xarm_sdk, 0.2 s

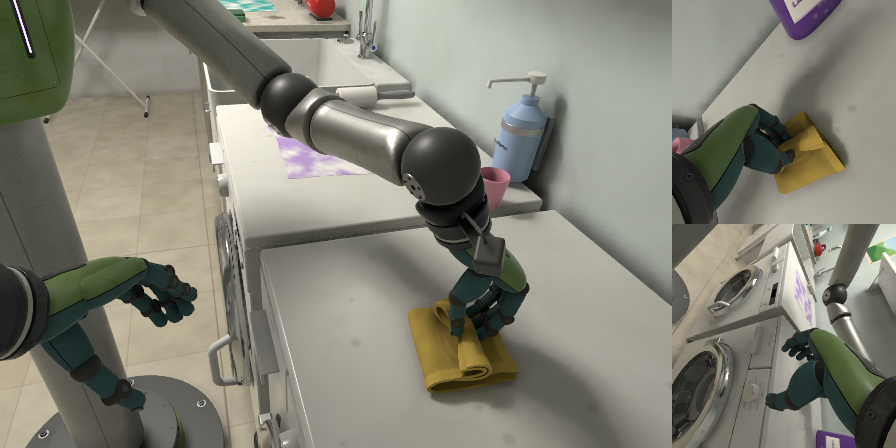R 522 -15 954, 27 38 -89, -70 71 9, 73, tips 15 3 124, 21 91 125, 4 90 125, -13 91 122, -27 93 108. L 687 295 890, -10 -14 -99, -60 -78 17, 13, tips 15 -34 124, 21 -61 125, 4 -61 125, -12 -61 121, -27 -62 110. Camera 829 -104 1300, -56 60 -57, 71 70 5
right.set_servo_cartesian([521.8, -14.5, 953.7, 174.4, 27.0, -137.7])
right.set_gripper_position(644)
right.move_thumb(14.8, 2.8, 124.1)
right.move_index(21.3, 90.7, 125.3)
right.move_middle(3.7, 90.4, 125.1)
right.move_ring(-12.7, 90.8, 122.0)
right.move_little(-27.3, 92.5, 108.0)
left.set_servo_cartesian([687.0, 295.4, 889.7, 170.1, -0.1, -37.7])
left.set_gripper_position(112)
left.move_thumb(15.4, -33.5, 124.3)
left.move_index(21.2, -61.0, 125.3)
left.move_middle(4.4, -61.3, 125.2)
left.move_ring(-12.5, -60.9, 121.4)
left.move_little(-27.4, -61.5, 109.5)

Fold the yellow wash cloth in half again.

right.set_gripper_position(649)
right.move_thumb(15.0, 2.4, 124.1)
right.move_index(21.2, 90.5, 125.3)
right.move_middle(3.7, 90.6, 125.1)
right.move_ring(-12.7, 91.0, 122.0)
right.move_little(-27.2, 92.7, 108.2)
left.set_servo_cartesian([687.0, 295.4, 890.7, 170.1, -0.1, -37.7])
left.set_gripper_position(156)
left.move_thumb(14.4, -29.5, 124.3)
left.move_index(21.2, -63.0, 125.3)
left.move_middle(4.4, -63.3, 125.2)
left.move_ring(-12.5, -63.9, 121.4)
left.move_little(-27.4, -65.5, 109.5)
